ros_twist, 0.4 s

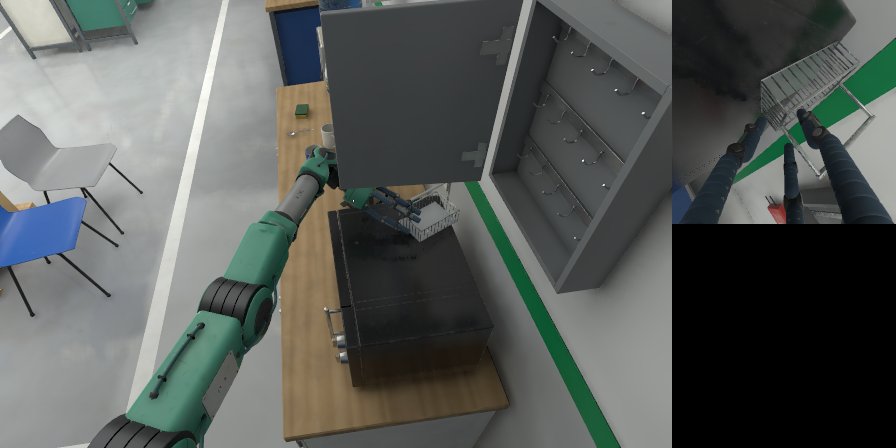R 657 819 1208, 77 -48 -42, 53 85 0, 56. Camera 437 89 2034, 1 68 -74, 99 -11 -9

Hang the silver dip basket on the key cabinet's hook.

twist: {linear: {x: 0.005, y: -0.005, z: -0.004}, angular: {x: 0.00, y: 0.00, z: -0.02}}
gripper: {position: 0.056}
